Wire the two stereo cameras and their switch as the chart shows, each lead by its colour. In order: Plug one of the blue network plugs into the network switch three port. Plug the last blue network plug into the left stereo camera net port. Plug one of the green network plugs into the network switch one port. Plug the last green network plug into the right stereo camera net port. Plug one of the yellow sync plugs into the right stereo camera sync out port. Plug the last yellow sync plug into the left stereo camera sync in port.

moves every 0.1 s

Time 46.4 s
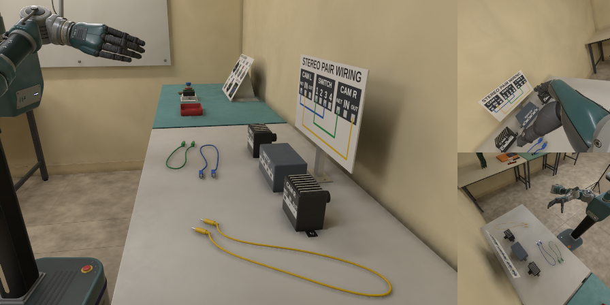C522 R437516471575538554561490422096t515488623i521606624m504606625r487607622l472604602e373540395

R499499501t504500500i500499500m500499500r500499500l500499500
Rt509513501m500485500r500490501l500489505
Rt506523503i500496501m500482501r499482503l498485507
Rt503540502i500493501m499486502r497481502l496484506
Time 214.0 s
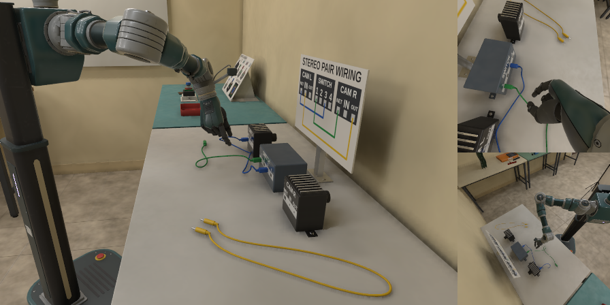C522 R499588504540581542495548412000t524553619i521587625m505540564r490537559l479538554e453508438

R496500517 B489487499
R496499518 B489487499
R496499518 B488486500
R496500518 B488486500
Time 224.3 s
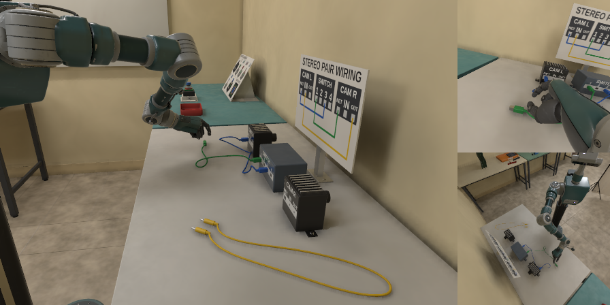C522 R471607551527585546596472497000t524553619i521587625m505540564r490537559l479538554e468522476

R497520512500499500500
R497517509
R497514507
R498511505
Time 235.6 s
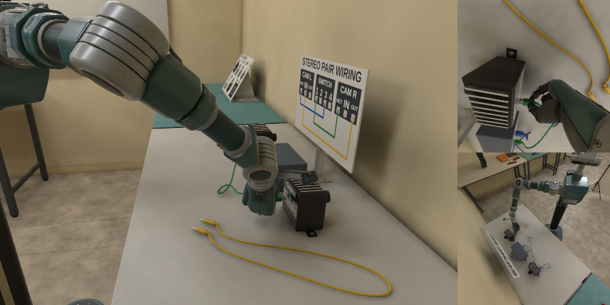C522 R528603432529530591482595475000t522553620i522574628m505540564r490537559l479538554e465511361

hold
R500498501
R500498502
R500498502
hold
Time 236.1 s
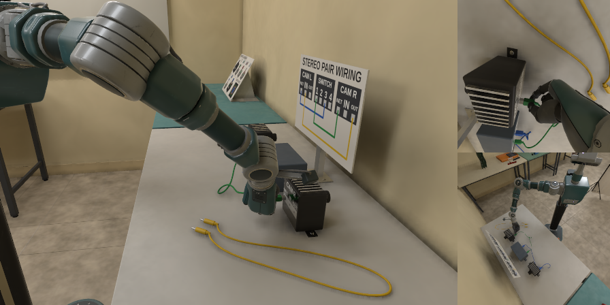C522 R528603432529530591482595475000t522553619i522574628m505540564r490537559l479538554e465511362

hold
R501499501503500500500
R502499501505500500500
R503498502502500499500
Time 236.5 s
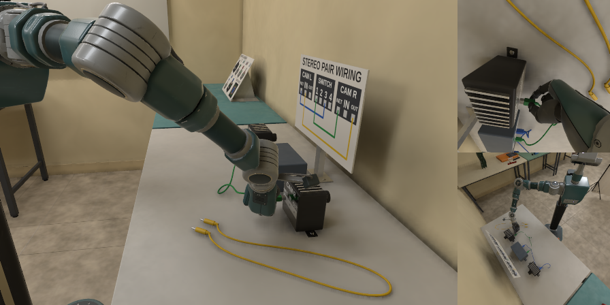C522 R528603432529527592481596478000t521554619i521575628m505540564r490537559l479538554e465511362

R503498503497500499500
R502497503495500499500
R502497503495500499500
R502498502498500499500
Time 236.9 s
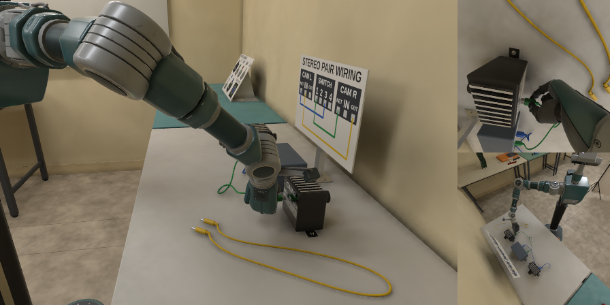C522 R529603433528532590482594472000t520554619i521575628m505540564r490537559l479538554e466511362

R502499502502500499500
R502499501506500500500
R502499500507500501500
R502498501504500500500
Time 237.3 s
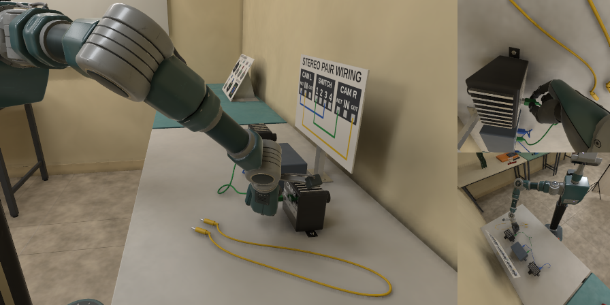C522 R529603432528526592481596479000t520554619i522575628m505540564r490537559l479538554e466511363

R501498502498500499500
R501497503494500498500
R501497504493500498500
R501498503498501499500
